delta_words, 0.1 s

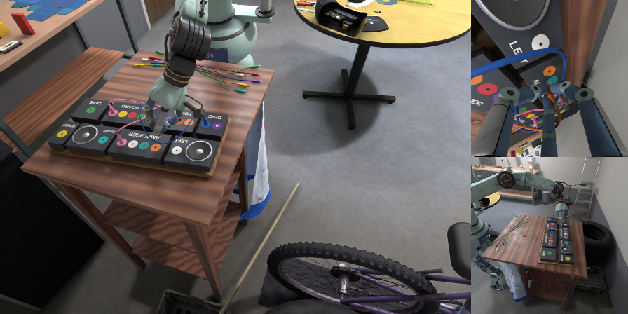R -231 514 526, -48 86 -19, -74 -51 -44, 7, tips 0 -12 145, 9 5 145, -10 5 145. Base. Camera 1478, -4 77 63, 100 5 0

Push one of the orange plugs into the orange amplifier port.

R left 10 down 8 near 8 ccw 1 close 7t500511495i483491489m518491489 B500500500
